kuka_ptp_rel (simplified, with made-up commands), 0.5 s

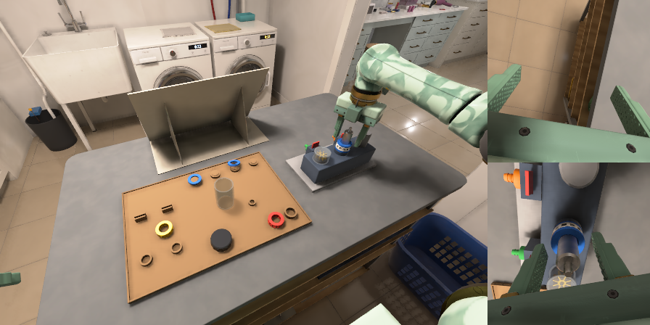R joints 74 68 -59 75 119 -118 113, 498 -532 130, -1 0 -100, -94 -35 1, 55. L joints 28 67 -26 122 80 -92 67, 476 363 80, 42 0 -91, 0 -100 0, 110. Torso joints 286. Base. Head -25 44. Camera 162 -35 525, 65 -30 -70, -42 -91 0

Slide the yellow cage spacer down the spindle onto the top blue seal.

R: PTP_REL {A1 -0.93, A2 2.96, A3 -2.28, A4 23.50, A5 3.77, A6 0.21, A7 11.04}
L: PTP_REL {A1 0.07, A2 -0.06, A3 -0.04, A4 -0.02, A5 0.01, A6 -0.09, A7 0.03}
